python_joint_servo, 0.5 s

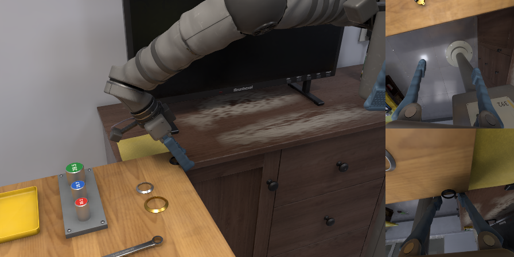R joints 101 -19 133 88 26 84 112, 429 -349 5, -49 4 -87, -8 -100 0, 44. L joints 115 37 -82 129 -98 116 -150, 320 106 308, 0 0 -100, -43 -90 0, 124. Camera 747 386 561, -37 -78 -51, -90 43 0
right.servo_j([1.761, -0.333, 2.321, 1.540, 0.451, 1.475, 1.958])
right.gripper.move(0.044)
left.servo_j([2.014, 0.649, -1.431, 2.247, -1.717, 2.031, -2.615])
left.gripper.move(0.124)

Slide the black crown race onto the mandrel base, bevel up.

right.servo_j([1.761, -0.331, 2.324, 1.540, 0.452, 1.469, 1.961])
right.gripper.move(0.034)
left.servo_j([2.014, 0.648, -1.432, 2.245, -1.717, 2.031, -2.616])
